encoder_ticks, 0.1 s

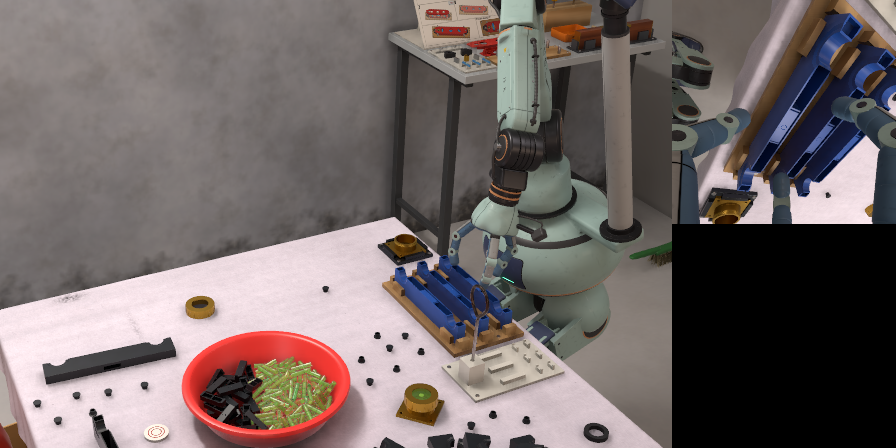R joints -48 2 128 -35 37 77, 298 252 78, 25 -1 -97, 97 -4 25, 86, tips 0 -42 147, 51 25 147, -48 25 148. Torso joints 84. Base. Camera 1342 1534 1068, -43 -76 -48, -87 48 1
1502,2072,3499,1646,2469,2920,86,0,-42,147,51,25,147,-48,25,148,84,0,0,2048

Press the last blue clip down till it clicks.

1509,1996,3491,1713,2496,2838,76,0,-43,147,39,22,147,-39,23,147,85,0,0,2048
